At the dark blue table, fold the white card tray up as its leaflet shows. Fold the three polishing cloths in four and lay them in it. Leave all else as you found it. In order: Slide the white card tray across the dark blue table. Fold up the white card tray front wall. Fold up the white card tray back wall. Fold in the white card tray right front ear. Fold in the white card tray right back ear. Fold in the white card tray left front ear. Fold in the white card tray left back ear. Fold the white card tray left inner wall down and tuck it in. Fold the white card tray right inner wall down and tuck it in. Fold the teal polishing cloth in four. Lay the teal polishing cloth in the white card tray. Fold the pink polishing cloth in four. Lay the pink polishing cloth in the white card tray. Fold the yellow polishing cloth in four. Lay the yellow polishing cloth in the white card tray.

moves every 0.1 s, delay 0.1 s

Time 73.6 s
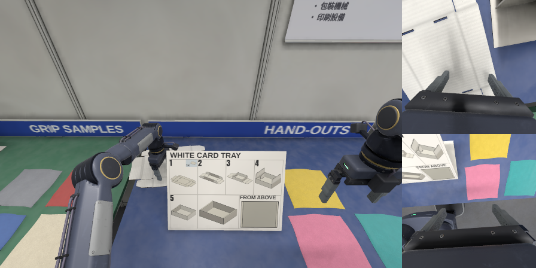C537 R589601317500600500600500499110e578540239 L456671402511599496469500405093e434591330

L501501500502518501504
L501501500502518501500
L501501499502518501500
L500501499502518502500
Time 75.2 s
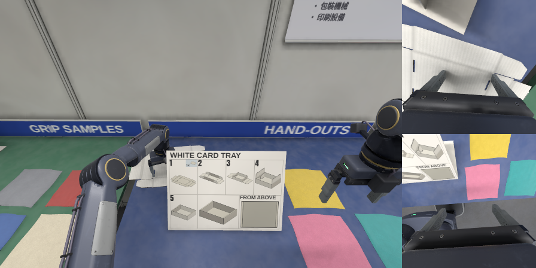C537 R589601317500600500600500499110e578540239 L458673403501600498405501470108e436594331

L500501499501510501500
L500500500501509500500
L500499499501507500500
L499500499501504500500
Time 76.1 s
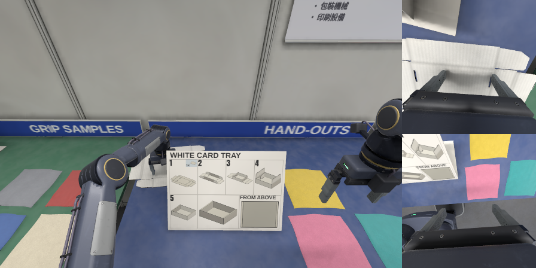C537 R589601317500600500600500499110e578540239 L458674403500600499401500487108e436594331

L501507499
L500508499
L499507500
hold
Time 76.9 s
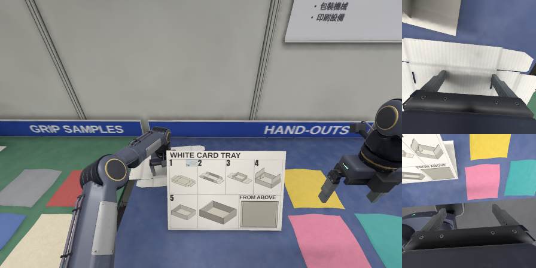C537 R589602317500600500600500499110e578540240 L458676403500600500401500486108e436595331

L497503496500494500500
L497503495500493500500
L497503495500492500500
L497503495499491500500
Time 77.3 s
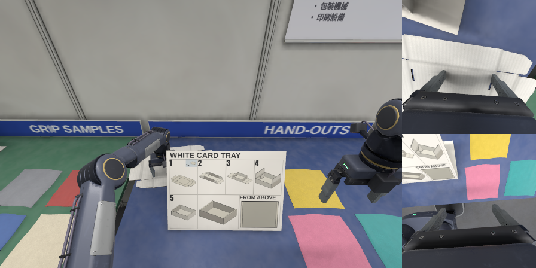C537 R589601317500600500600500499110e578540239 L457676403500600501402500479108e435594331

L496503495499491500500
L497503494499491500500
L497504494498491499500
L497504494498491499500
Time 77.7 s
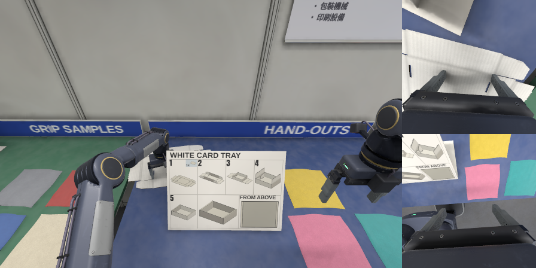C537 R589601317500600500600500499110e578540239 L456676401500600500406500467108e435592330

L497503493497490499500
L498503492497490498500
L498503492497490498500
L499503492497491499500
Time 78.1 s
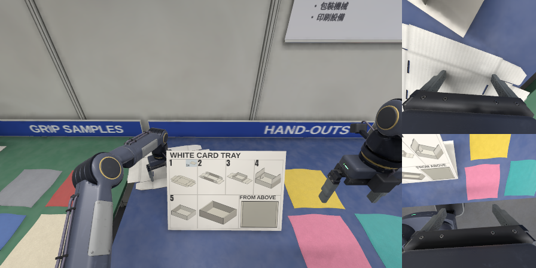C537 R589601317500600500600500499110e578540239 L456676400501600498411500455108e434591330

L499502493497491498500
L499502494497491498500
L499502494498491498500
L499503495498492499500
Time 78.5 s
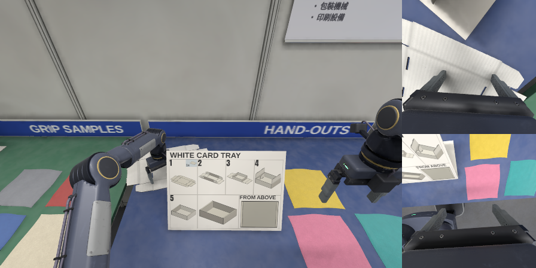C537 R589601317500600500600500499110e578540239 L455676398504600494417500443108e433591329

L499503495498492499500
L499502496498493498500
L499502497498493498500
L499502497499494499500
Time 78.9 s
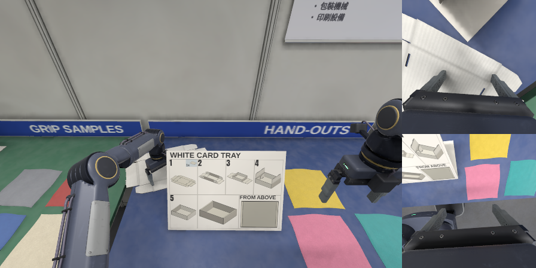C537 R589601317500600500600500499110e578540239 L455676396506600493424500435108e432591329

L499502497499495499500
hold
hold
hold
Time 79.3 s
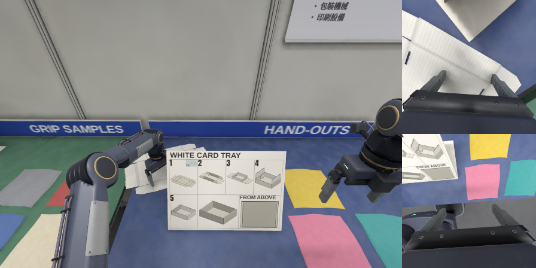C537 R589601317500600500600500499110e578540239 L455676396508599492428500431108e431591329

L499504498
L499505498500499499500
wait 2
L499506498500497499500
L499506497500495499500
L499506497499494499500
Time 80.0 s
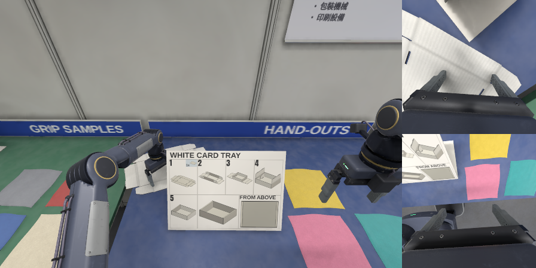C537 R589601317500600500600500499110e578540239 L455676396508599492429500430108e431591329

L499506496499494498500
L499506496499492498500
L499505496499491498503
L499506496499491498500
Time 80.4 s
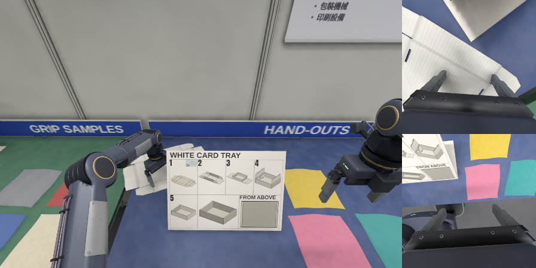C537 R589601317500600500600500499110e578540239 L454676396509599492435500424108e431590329

L499506496499491498500
L499506495499490498500
L499506495499489498500
L499507495499489498500
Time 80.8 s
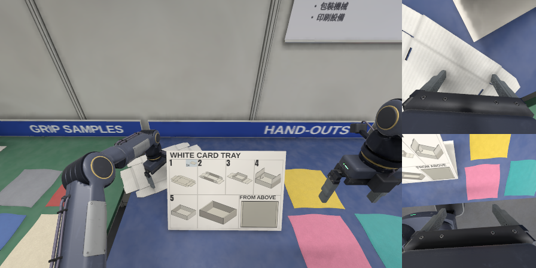C537 R589601317500600500600500499110e578540240 L454676395512599492445500417110e429590328

L498507496499489498500
L498507495499489498500
L498507495499489498500
L498506495499489498500
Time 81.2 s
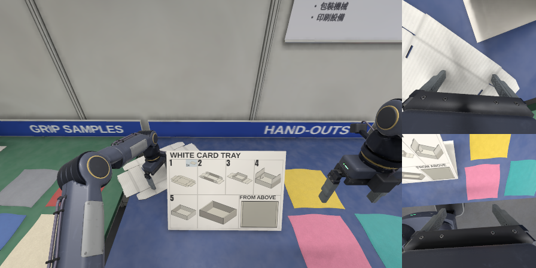C537 R589601317500600500600500499110e578540240 L453675394514599493457500410110e428588327

L498506495500489498500
L498506496500489498500
L499506495499490498500
L499506495500491498500
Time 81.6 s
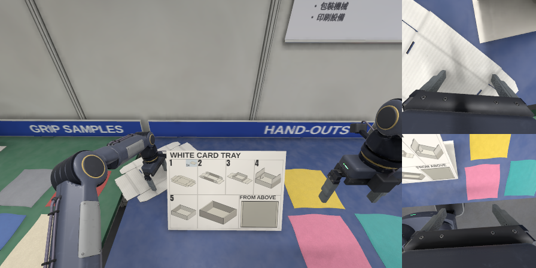C537 R589601317500600500600500499110e578540240 L452675393517598495471500404110e426587326

L499506495500491499500
L499506495500492499500
L500506496500493499500
L500506496500493498500
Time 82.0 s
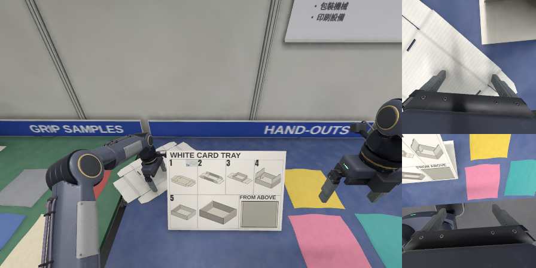C537 R589601317500600500600500499110e578540240 L452675393519598497481500402110e425585325

L500505496500494498500
L500506496500496499500
hold
hold
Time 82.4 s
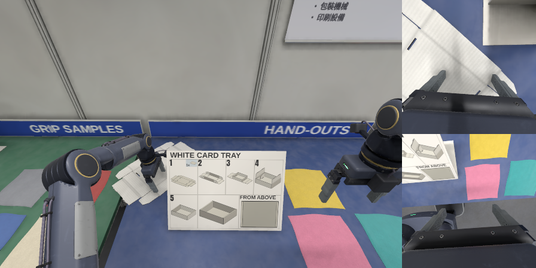C537 R589601317500600500600500499110e578540240 L452675392520598498488500401110e424584324

hold
L500505497500496500500
L499506495500494499500
L498506494500492499500
L498506494500491500500
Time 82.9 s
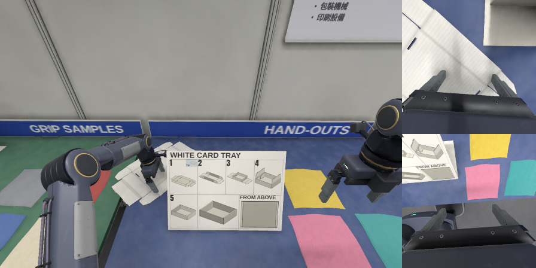C537 R589601317500600500600500499110e578540239 L451675391521598499492500400110e424583324

L498506493500490500500
L498505492500489499500
L498506492500488499500
L498506492500487500500
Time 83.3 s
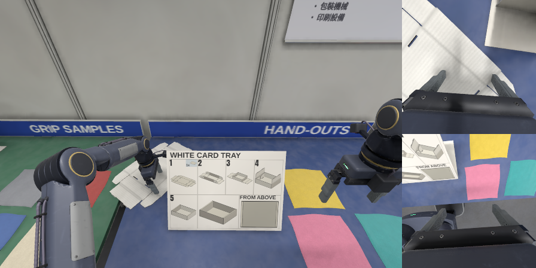C537 R589601317500600500600500499110e578540239 L450675390521598501505500400110e423580322

L498507491500487500500
L498507491500487500500
L498506490500486500500
L498506489500485500500
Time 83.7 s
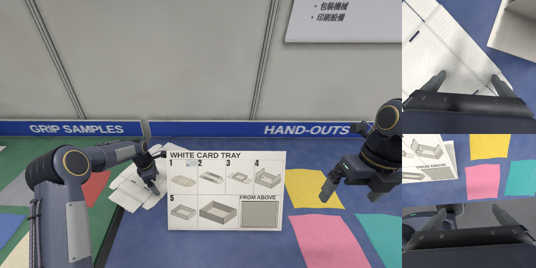C537 R589601317500600500600500499110e578540240 L449675388521598505523500403110e422576320

L498506489500485500500
L499506489500485500500
L500506489500486500500
L501506489500486500500
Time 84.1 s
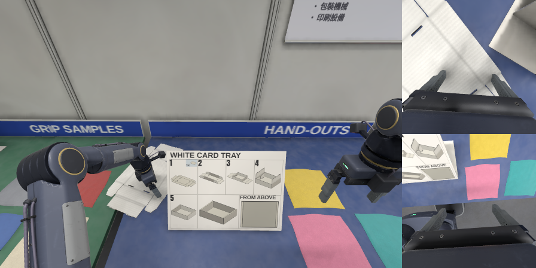C537 R589601317500600500600500499110e578540240 L449675384519598509542500409110e423572317

L501506489499485500500
L501507489500486500500
L501507490500487500500
L502506489499487500500
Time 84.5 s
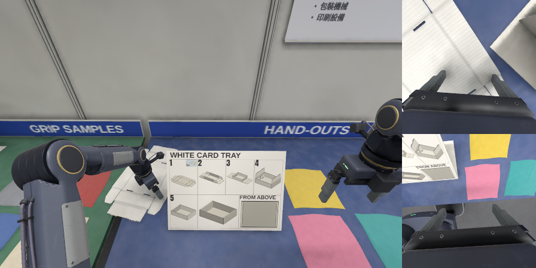C537 R589601317500600500600500499110e578540240 L448675381517598513559501419109e425568315

L503506488499489500500
L502506486499491500500
L501506481499494500500
L501506475
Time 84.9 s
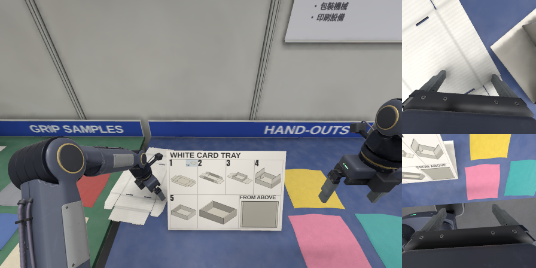C537 R589601317500600500600500499110e578540240 L449675378515598515570500429110e427565313

L500506474
L500506477
L500506485
L500506491
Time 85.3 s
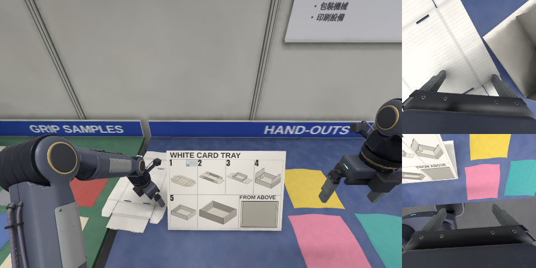C537 R589601317500600500600500499110e578540240 L449675370515598516572500431110e427561309

L500506495499500501500
hold
hold
L499506496
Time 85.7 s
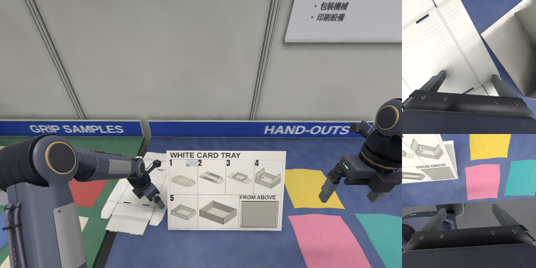C537 R589601317500600500600500499110e578540240 L449675369514598516572500431110e427560309

L499505495499499500500
L498504494499497500500
L497503493499496501500
L496503493499496501500
L496503492499495500500
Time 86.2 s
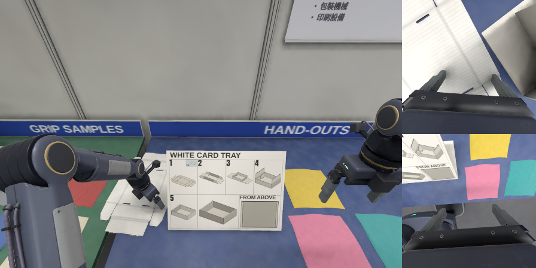C537 R589601317500600500600500499110e578540240 L449675368514598516574500433110e427559308

L496503490499495500500
L497503486499495500500
L498503484499495500500
L499503483499496500500
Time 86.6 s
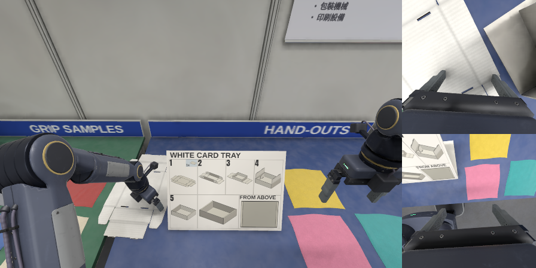C537 R589601317500600500600500499110e578540239 L448675365513598517579500438110e428558306

L499503484499497500500
L499503486499497500500
L500502487499497500500
L500502491
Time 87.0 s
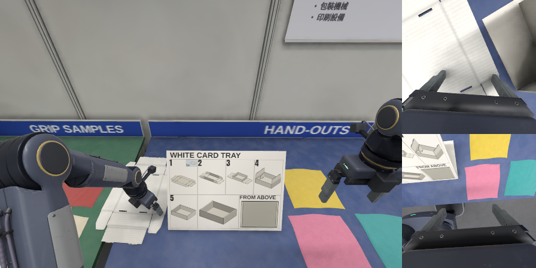C537 R589601317500600500600500499110e578540239 L447675359512598517582500442110e428555304

hold
hold
L499497498
L499493500
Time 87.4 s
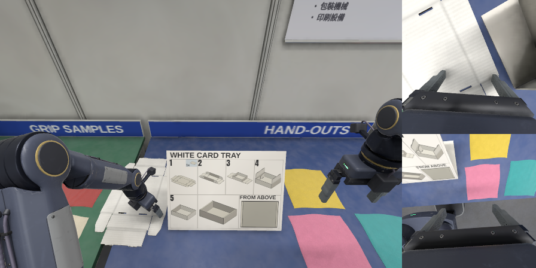C537 R589601317500600500600500499110e578540239 L447675357511598517582500443110e429554303

L499492507
L498495513
L496498518
L495499521
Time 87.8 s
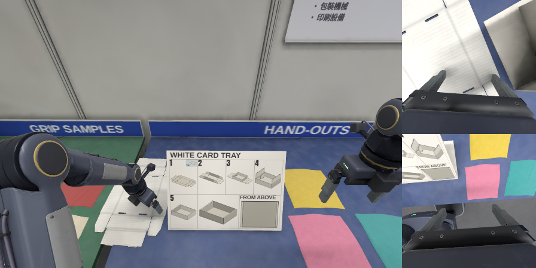C537 R589601317500600500600500499110e578540240 L447673361512598516582500443110e429554303

L496500522
L496500523
L495499523
L495499521
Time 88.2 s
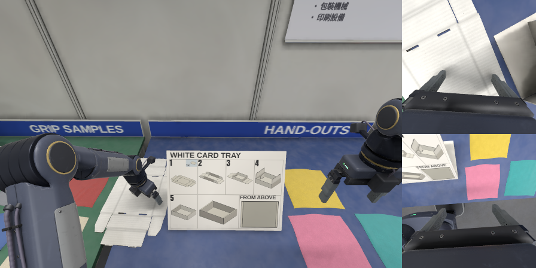C537 R589601317500600500600500499110e578540239 L445673371512598516582500443110e428559307

L496501519
L496502517
L498505509
L499507504
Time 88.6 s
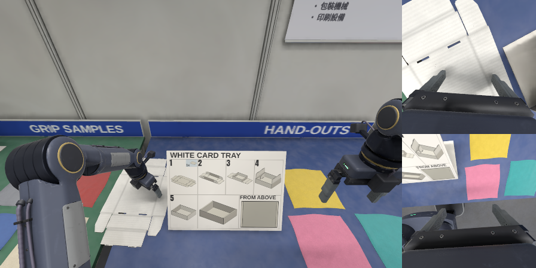C537 R589601317500600500600500499110e578540239 L443674379512598516582500443110e428563312

L500505500
hold
L500502499
hold
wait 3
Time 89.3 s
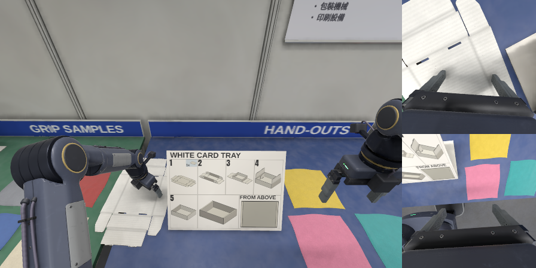C537 R589601317500600500600500499110e578540240 L443675380511598517583500444110e428565313

hold
L500503499
hold
hold
L500502499
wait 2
B497500500
B489500500
B477500500
B465501500
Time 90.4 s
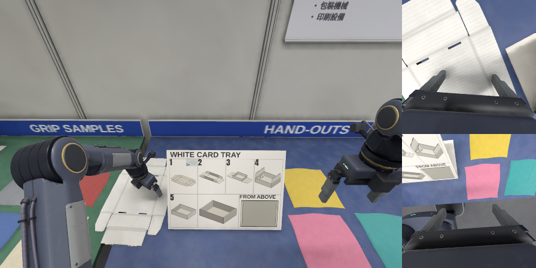C537 R589602317500600499600500499110e578540238 L443675380511598517583500444110e428564312

B455501500
B445501500
B440501500
B436501500
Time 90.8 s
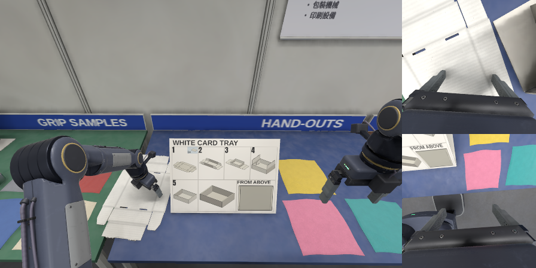C537 R589601316500600500600500499110e578540238 L443675380511598517582500443110e428564313

B435501500
B436501500
B438502500
L499503496 B445501500
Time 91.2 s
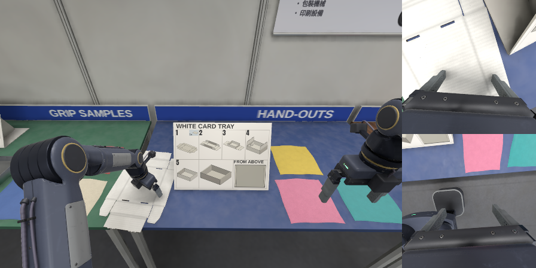C537 R589601317500600500600500499110e578540239 L443675380512598517582500443110e428565313

B454501500
B463501500
B475500500
B487500500
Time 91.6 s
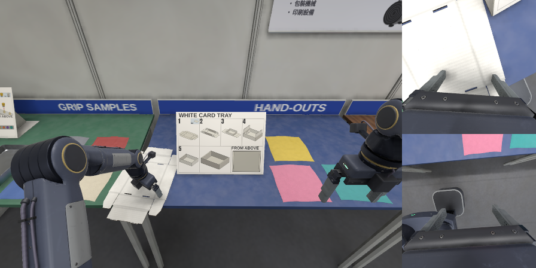C537 R589601317500600500600500499110e578540240 L443675381511598517582500443110e428565314

hold
hold
hold
hold
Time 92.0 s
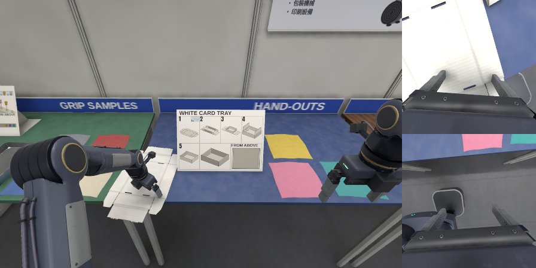C537 R589601317500600500600500499110e578540240 L443675380511598517582500443110e428565313

L499498499500500500500
L500493499
L500488499
L500484499
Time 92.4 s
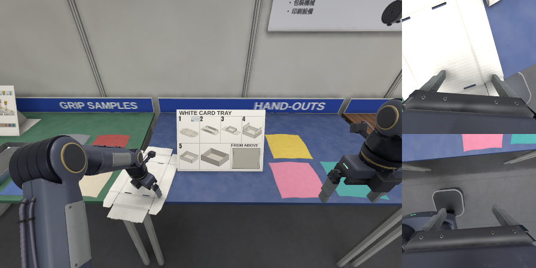C537 R589601317500600500600500499110e578540239 L443674379511598516583500444110e428564312

L500483500
L500486502
L500491502
hold
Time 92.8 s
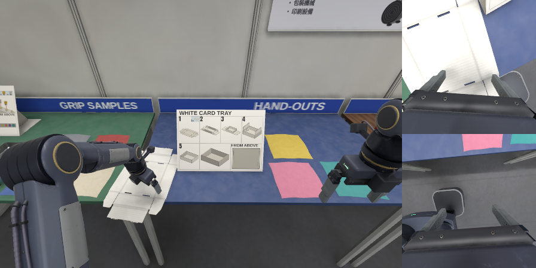C537 R589601317500600500600500499110e578540239 L443668380511598517583500444110e428561310

hold
hold
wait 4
L500500507
L501501516
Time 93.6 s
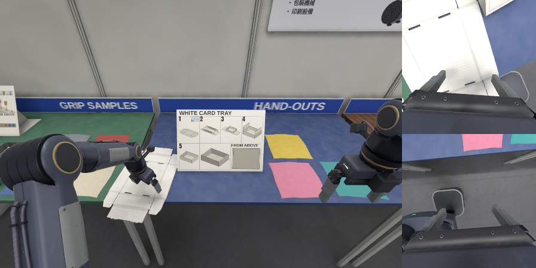C537 R589601317500600500600500499110e578540239 L443667380511598516583500443110e428561310

L501501523
L502501528
L502501531501500499500
L502502532
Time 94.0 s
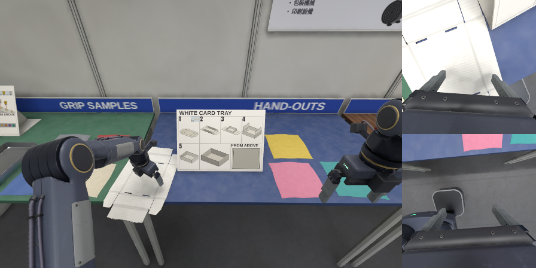C537 R589601317500600500600500499110e578540239 L444668391511598516582500443110e430567315

L502505529
L502509525
L500513519
L499514512
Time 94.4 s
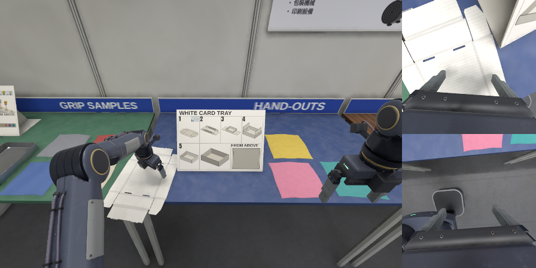C537 R589601317500600500600500499110e578540239 L445671403512598517582500443110e432577323

L499509505
L500502501
hold
hold
hold
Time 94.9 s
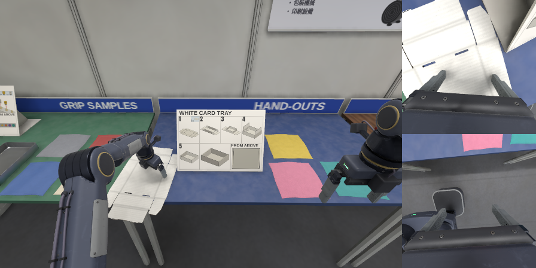C537 R589601317500600500600500499110e578540239 L445675406512598517582500443110e433582326

hold
L500501499
L500504500501501500500
L500506500
L500505499
L500505498
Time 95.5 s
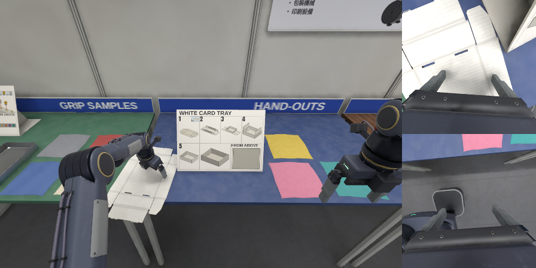C537 R589601317500600500600500499110e578540239 L445675406512598518582500443110e433582326

L499505495499498500500
L498504491499497500500
L498504487499496500500
L497504486499496500500
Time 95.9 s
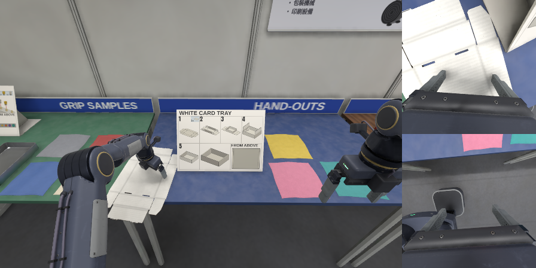C537 R589602317500600500600500499110e578540239 L445675405512598518583500445110e432581325

L496505485499495500500
L496504484499495500500
L495505482499494500500
L496504482499494500500
